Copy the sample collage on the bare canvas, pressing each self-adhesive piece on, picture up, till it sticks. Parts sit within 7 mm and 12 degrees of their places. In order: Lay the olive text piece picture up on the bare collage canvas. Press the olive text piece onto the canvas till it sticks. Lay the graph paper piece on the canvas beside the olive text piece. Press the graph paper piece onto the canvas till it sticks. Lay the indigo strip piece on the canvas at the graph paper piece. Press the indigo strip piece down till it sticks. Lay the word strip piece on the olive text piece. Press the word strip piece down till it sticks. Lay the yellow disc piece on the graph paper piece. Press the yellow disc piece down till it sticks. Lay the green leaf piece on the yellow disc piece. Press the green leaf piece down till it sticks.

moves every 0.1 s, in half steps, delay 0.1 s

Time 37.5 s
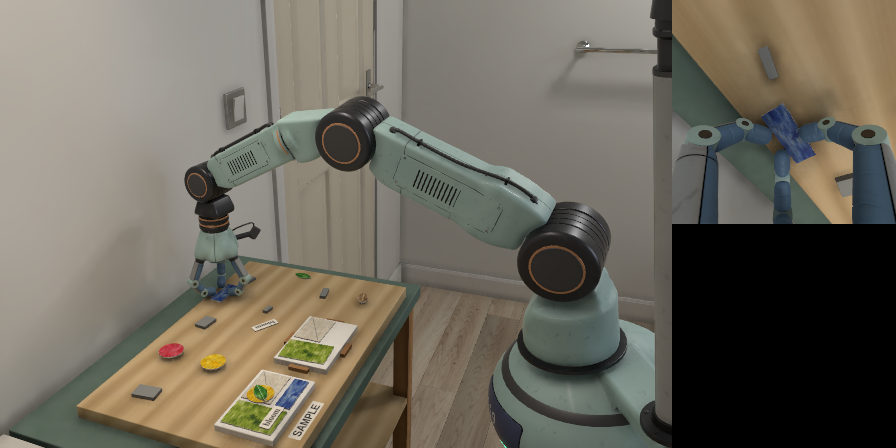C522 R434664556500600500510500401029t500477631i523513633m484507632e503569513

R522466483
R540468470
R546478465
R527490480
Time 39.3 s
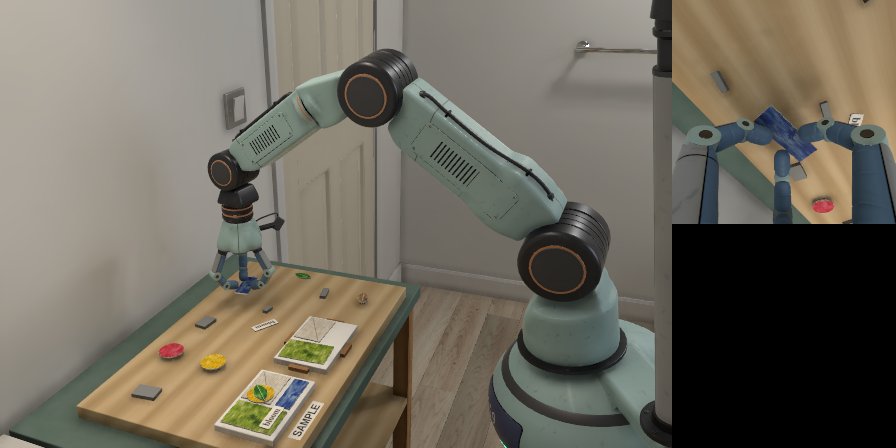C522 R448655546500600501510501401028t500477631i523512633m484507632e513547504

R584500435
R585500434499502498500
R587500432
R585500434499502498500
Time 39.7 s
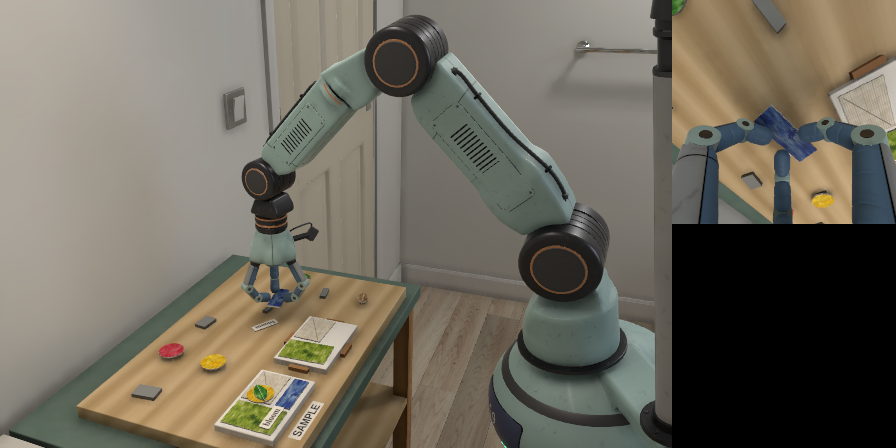C522 R465655532499600501509501400028t500477631i523512633m484507632e524534496

R585502434
R577508440
R567514450499502498500
R551518462
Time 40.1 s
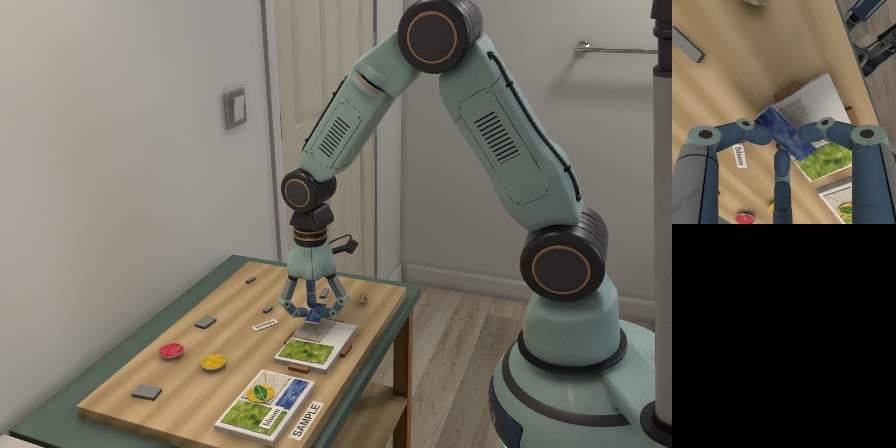C522 R485656516500600501508501400028t500477631i523512633m484507632e534525488

R535518474
R515514486
R504510495
hold
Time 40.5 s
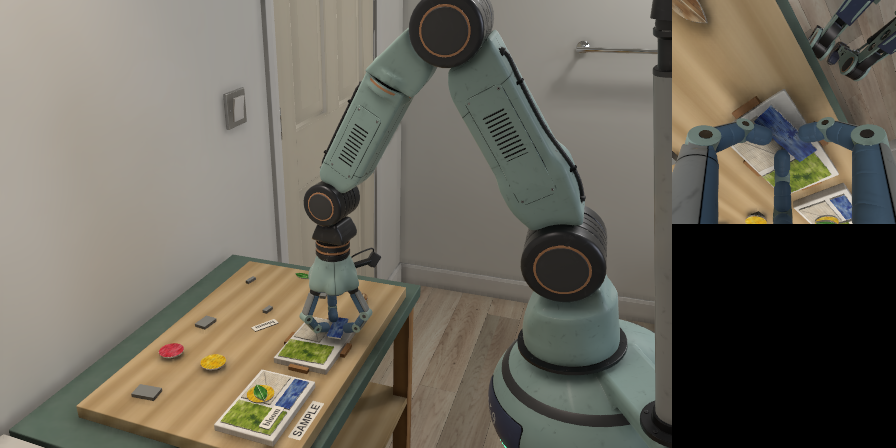C522 R493659510500600500507500400028t500477631i523512633m484507632e536524486

hold
hold
hold
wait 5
R500502500500502500500
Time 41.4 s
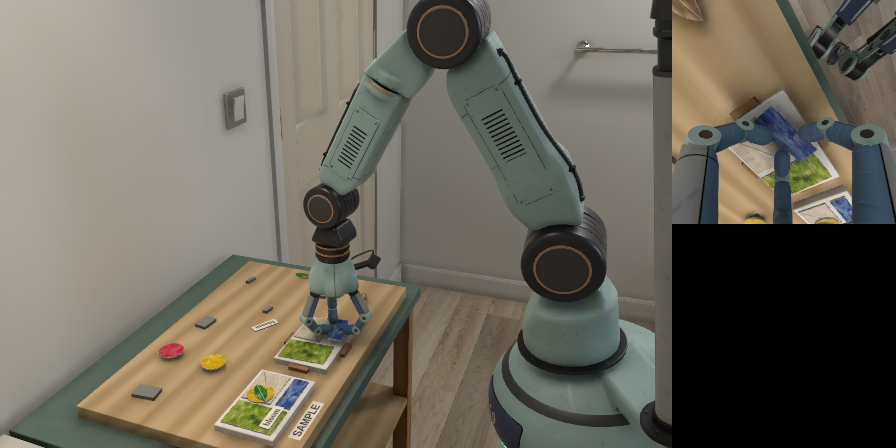C522 R493660509500600500507500400028t500477631i523512633m484507632e536524486

R500502500500510500500
R500502497500520500500
R500504497500524500500
R500504497500522500500
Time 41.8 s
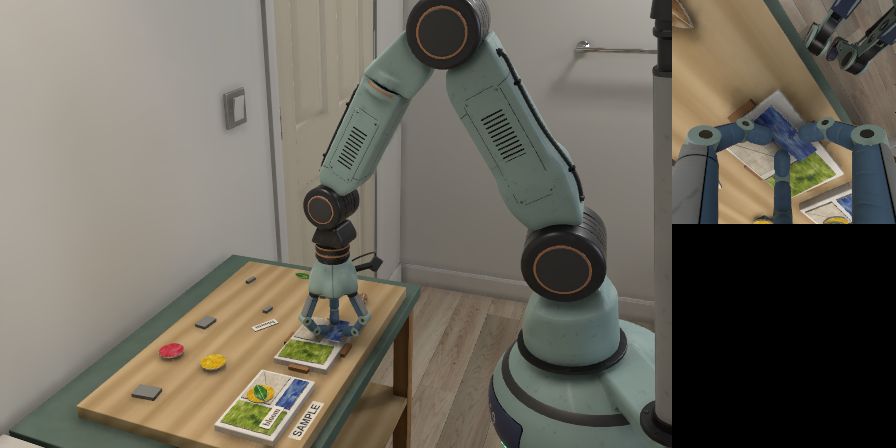C522 R493660509500600500497500400028t500477631i523512633m484507632e535524486

R499506498498514501500
R500510500
R500512500
R500510500
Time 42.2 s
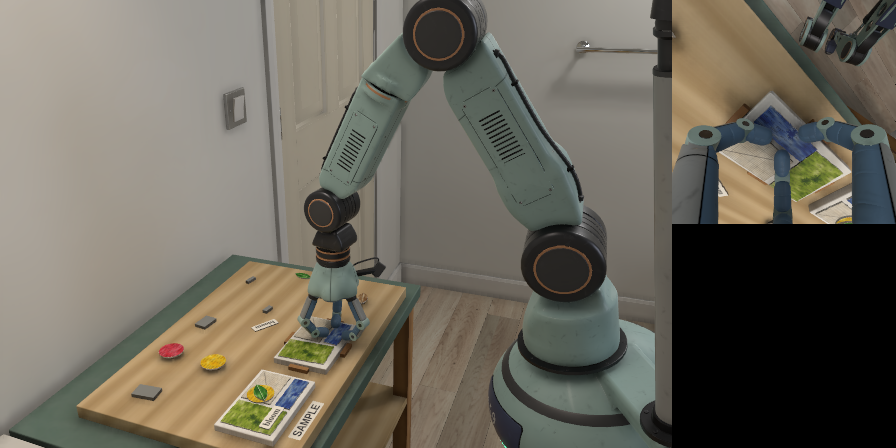C522 R493662509500600500488500401028t500477631i523512633m484507632e534525486

R500498500
hold
R500500500
hold
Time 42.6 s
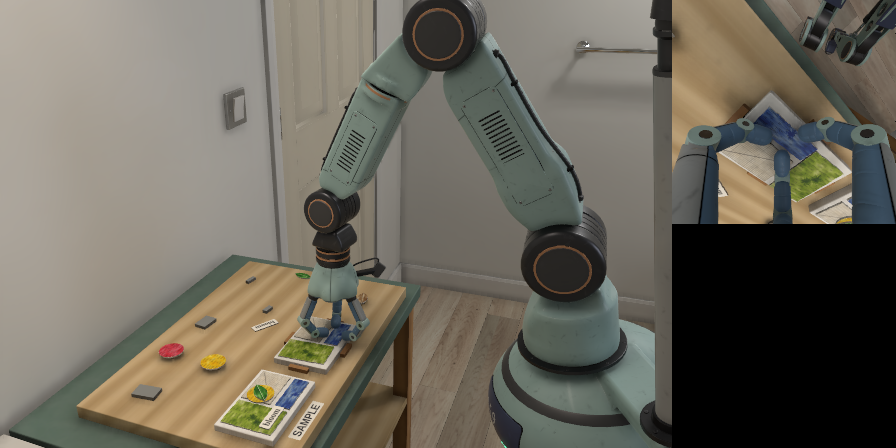C522 R493662509500600500489499401028t500478631i523512632m484507632e534525486

hold
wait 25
R500500500502500499500t500499500m502501499
Rt500496501i500501499m497504500
R500498500t500492502i504503500m491508501
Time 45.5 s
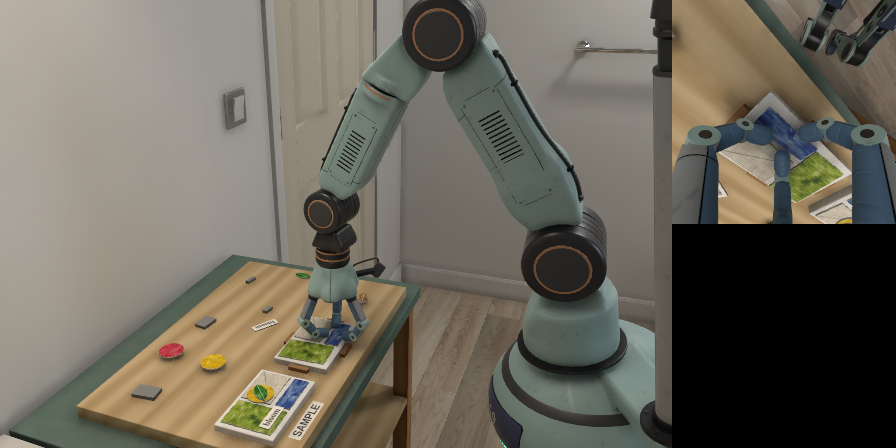C522 R493662509500600500489500401029t500477631i523512632m483507632e534525486

R500496500t500492501i505504500m489508501
R498492501502500503500t500494501m491506501
R497488502504500505500
R494486505508500511500
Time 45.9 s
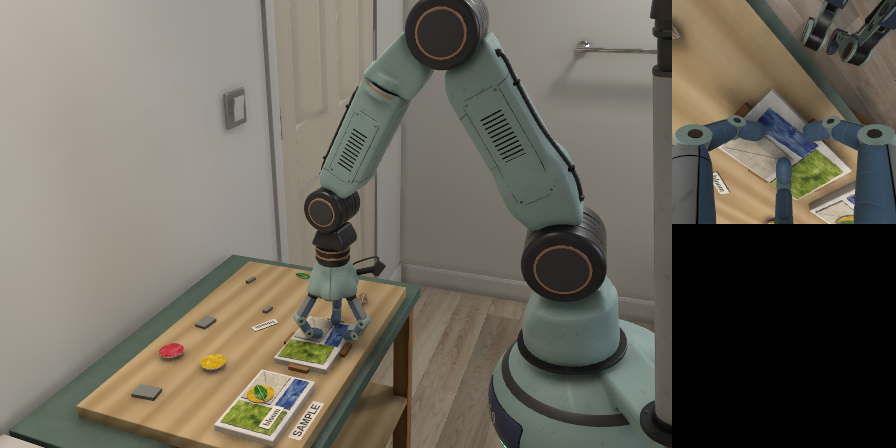C522 R493661509499600501489501401045t500469632i527515632m474515633e535524486

R489488508512500519500
R485488514518500527500
R483488518521500532500
R482490516518500534500
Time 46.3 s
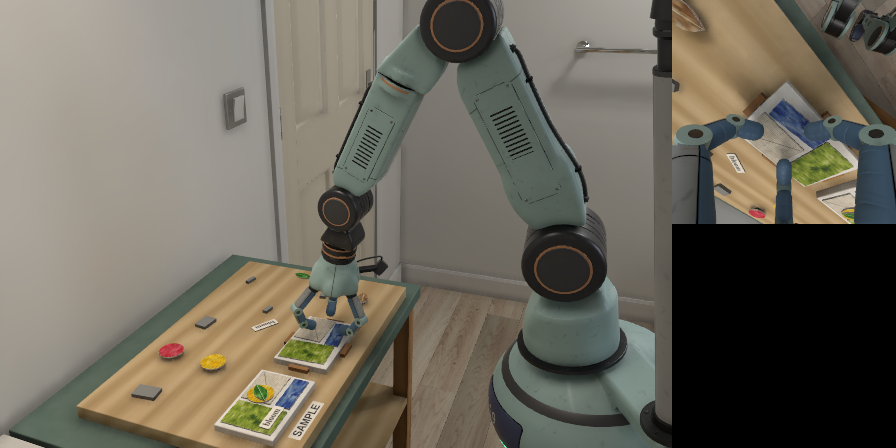C522 R490658512483598512488510401048t500468633i527516632m472516633e540522484

R479490516514500535500
R482490516512500533500
R485492514512498529500
R490500510507500520500
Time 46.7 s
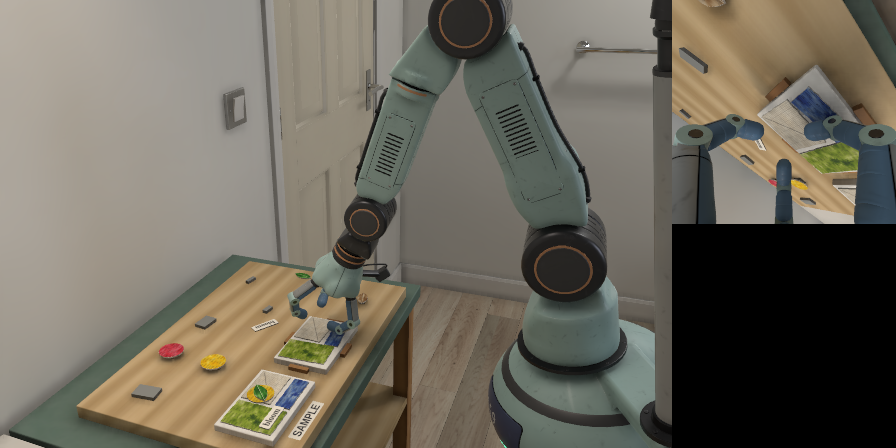C522 R485656515460589522485517403048t500468633i528516632m472516633e542521483

R493508508506500511500
R500516503504500505500
R503518500
R503518500
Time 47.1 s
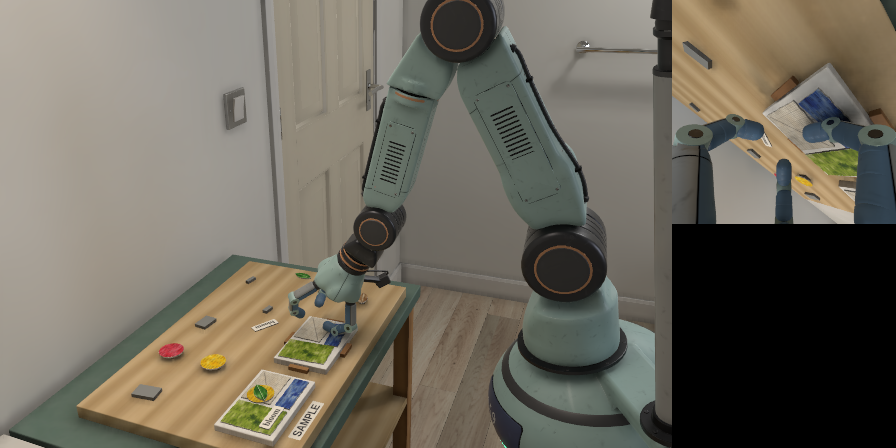C522 R484657516454585525484519403046t500468633i524515631m472516633e540522484

R500518500i505502503
R498518501i508502505
Ri510503506
Ri512504507
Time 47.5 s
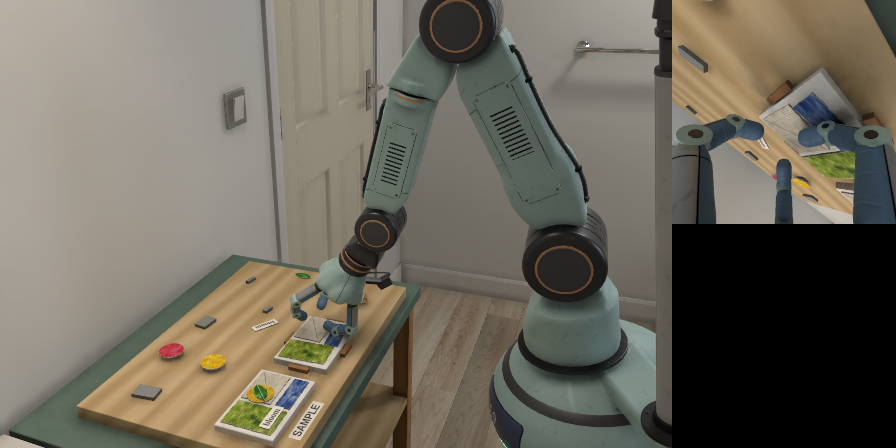C522 R485658516455586524484519403043t500468633i520513629m472516633e539522484

Ri513505507
Ri515505507
Ri516505507
Ri517506507
Ri518506507
R497514502t500504500i508502504m504498500
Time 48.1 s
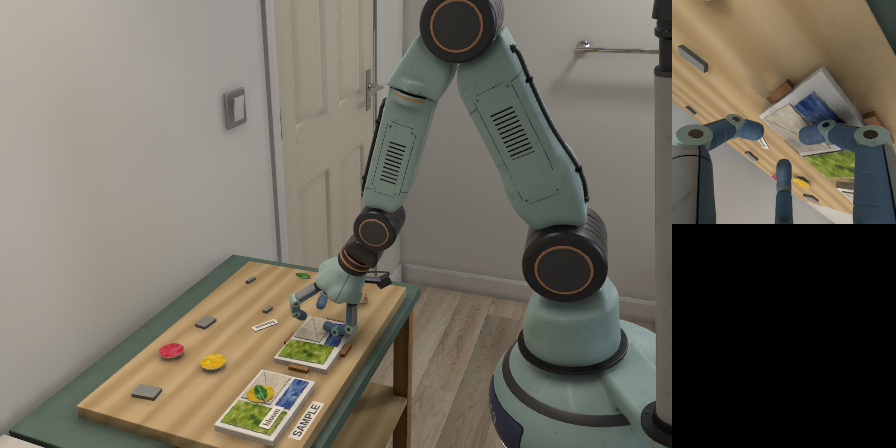C522 R485658516455586524484518403044t500468633i522514631m472516633e539522484

R497510502502500503500t500502500i501499501m503498499
R497502502501500502500t500503499i498498499m504498498
R491490504500502500500t500502500i502500501m501499500
R483482508498506497500i503501501
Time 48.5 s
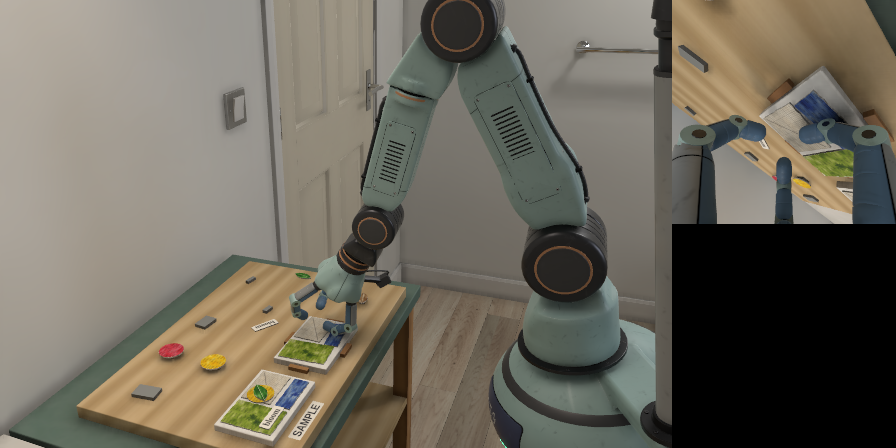C522 R485657516456587523484518403040t500470633i522513632m475514632e540522484

R468482511492512489500i502501501m500500501
R454488515486516481500
R436498521481522474500
R428508527481526472500
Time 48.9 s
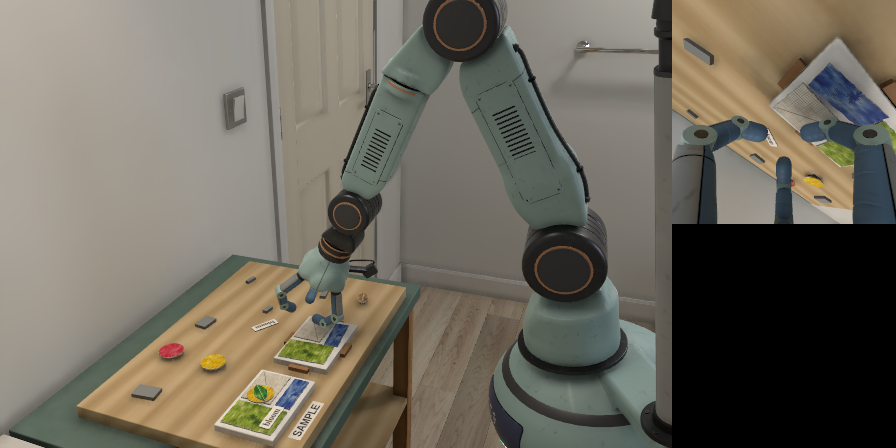C522 R478654518465592521477513403040t500472633i524514633m476514633e540522484

R429518526478526471500
R435524524477524472500
R450524517479518476500
R464524512483512480500
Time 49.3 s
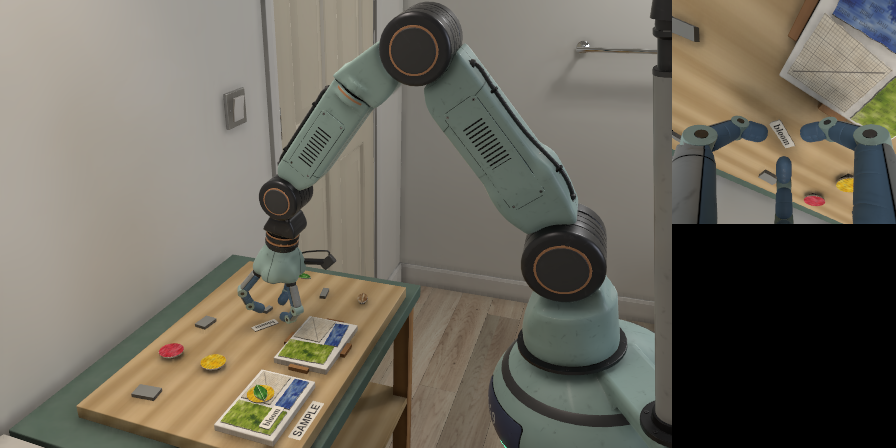C522 R464658524489599509461505408040t500472633i524514633m476514633e525532491

R480518507489508488500
R492512503
R498506501499500498500
hold
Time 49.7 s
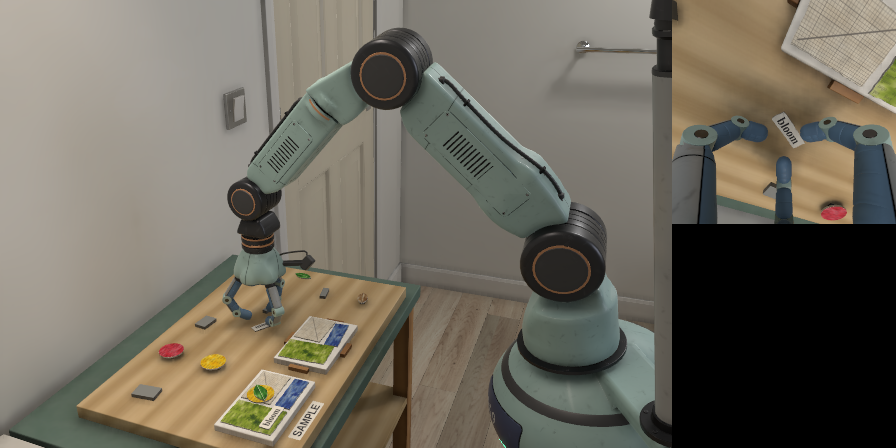C522 R459662525500600501455501411040t500472633i524514633m476514633e517540495

hold
hold
R499500498498498501500
R497504500498496501500
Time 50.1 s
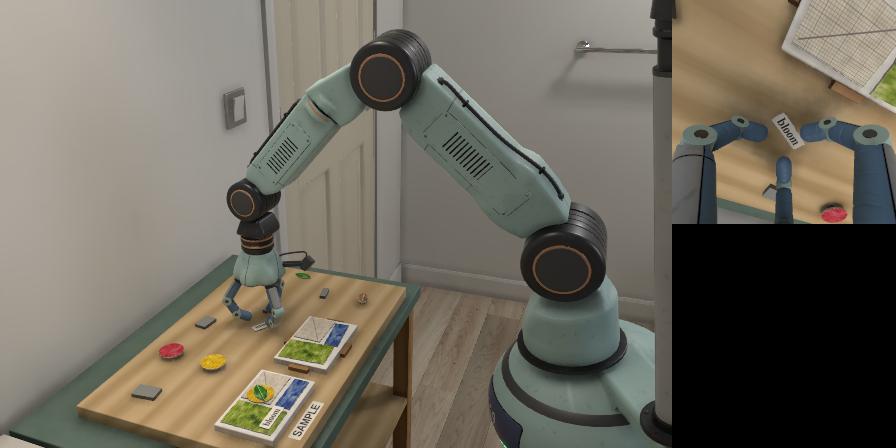C522 R459662525501600501455501410040t500472633i524514633m476514633e517540495

R496508501
R497510500
R499512498
R500512500
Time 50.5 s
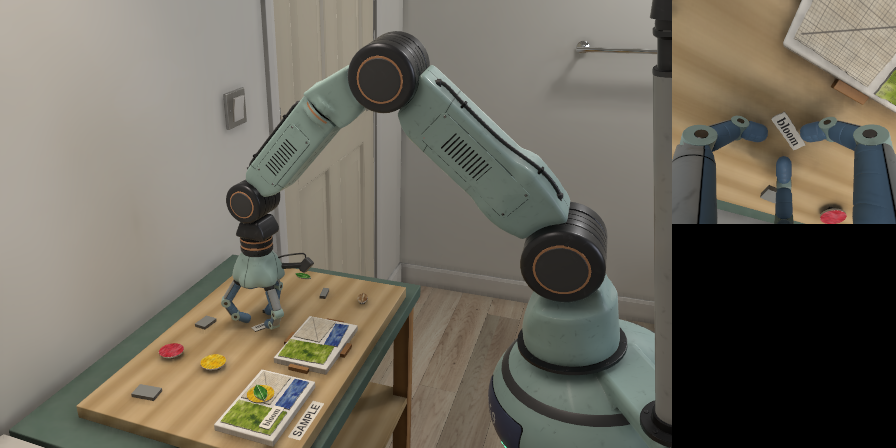C522 R458664525500600500457500410040t500472633i524514633m476514633e516541496

R500512500
R500510500
R500500500
hold
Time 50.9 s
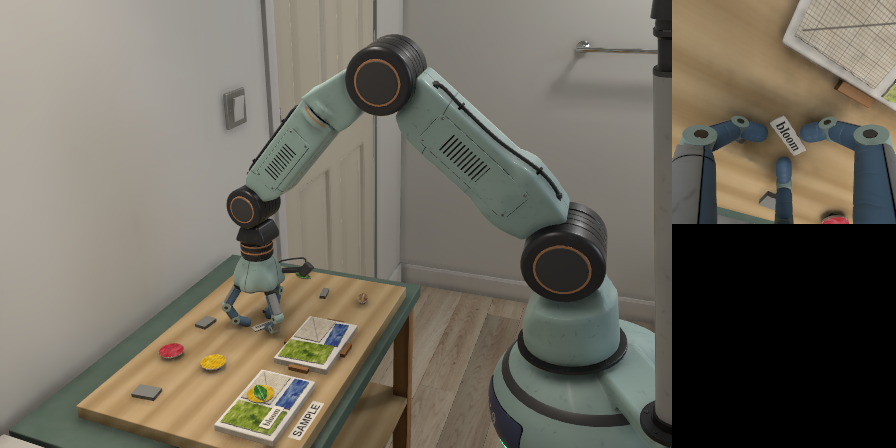C522 R459665525500600500457500410040t500472632i524514632m476514632e515542496

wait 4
R500502500501498502500t500503500i498499500m502499500
Rt500505500i496498500m504498500
hold
Rt500504500i496498500m504498500
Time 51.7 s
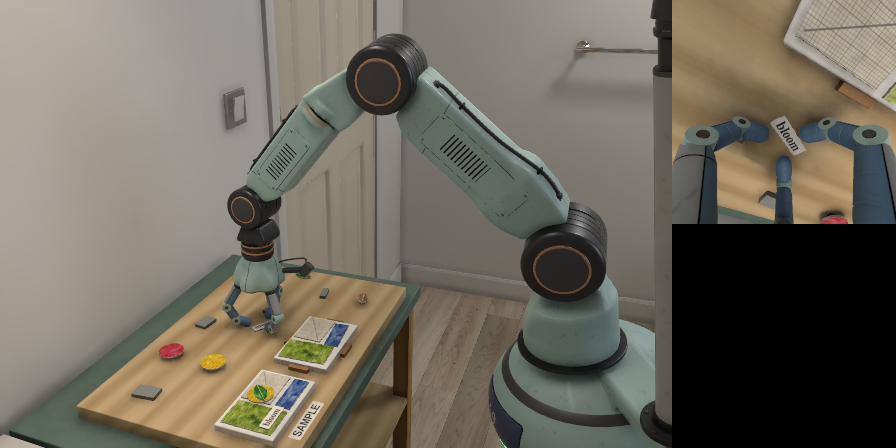C522 R459665525499600500458500409036t500475633i523513632m477513633e515542496

Rt500503500i496498500m504497500
Rm504497500
Rt500503500i496498500m504497500
Rt500503500i496498500m504498500
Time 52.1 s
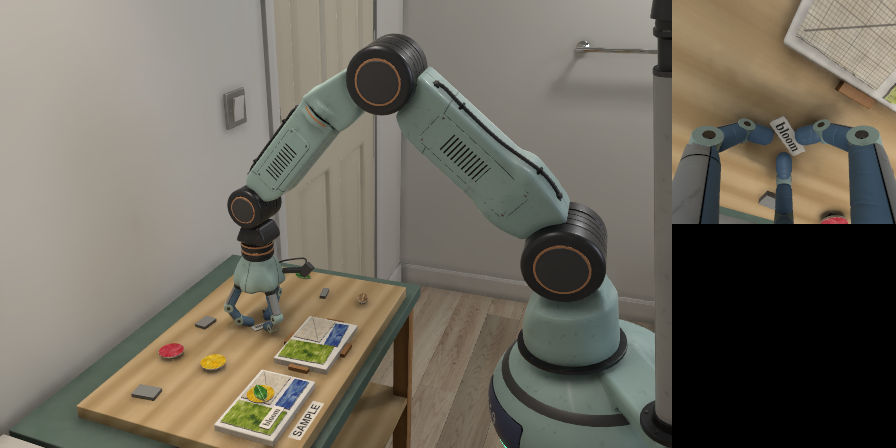C522 R459665525499600500458500409027t500479632i519511632m481511633e515542496

R500500500t500503500m504498500
R500498500t500498500i501500500m505498500
R500498500t500498500m505498500
R500498500t500500499i499499499m501500499
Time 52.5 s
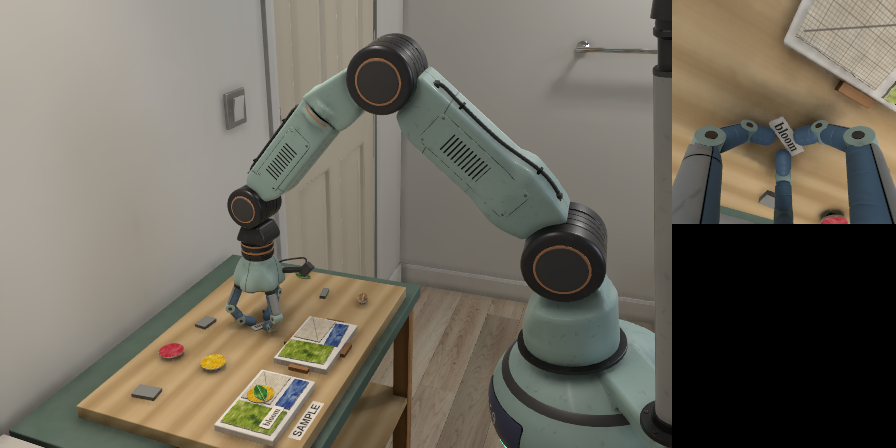C522 R459665525499600500458500409022t500481633i517510633m485508633e515542496

R500496500t500504499i496498498m503499498
Ri495497498m503499497
R500496500t500503499
hold
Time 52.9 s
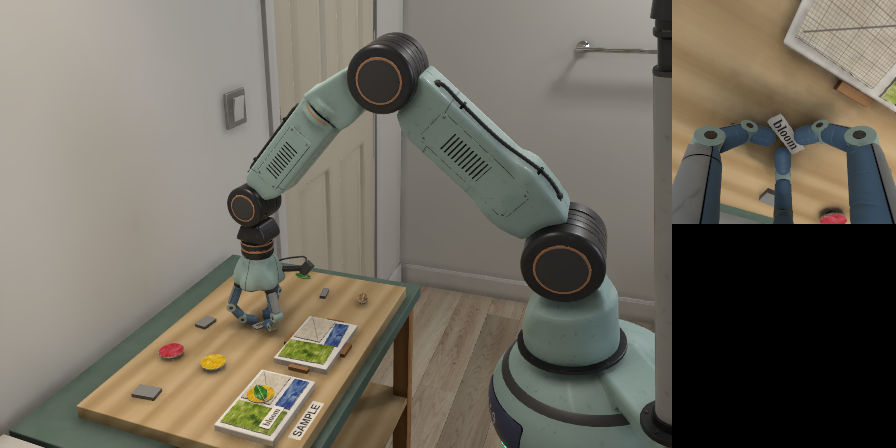C522 R459665525499600500458500409020t500482632i518510633m487506632e516541496

hold
hold
R500494500499500498500
R500488500
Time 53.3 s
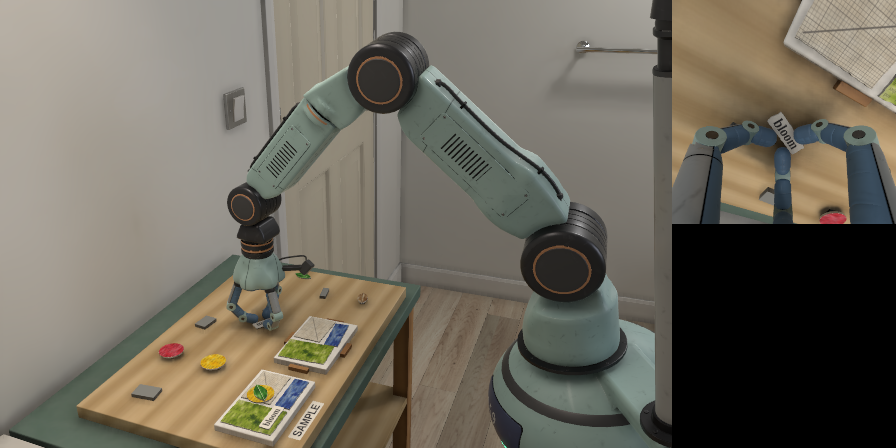C522 R459664525499600500458500409019t500482632i518510633m487506632e516541496

R500480500
R502472499500504500500
R508470494500516500500
R512472489500530500500
